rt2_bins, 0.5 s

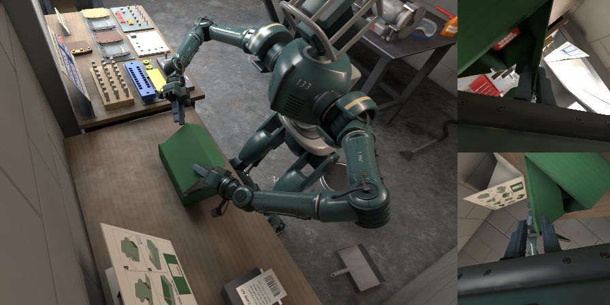R 455 -125 932, 29 88 -38, -63 -13 -77, 23. L 476 74 905, 24 -91 -34, 64 -12 76, 8. Base. Camera 740 542 1647, -40 -50 -77, -86 49 13

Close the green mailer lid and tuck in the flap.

0 122 109 152 97 173 88 187 128 128 128 128 128 128 255 128 128 128
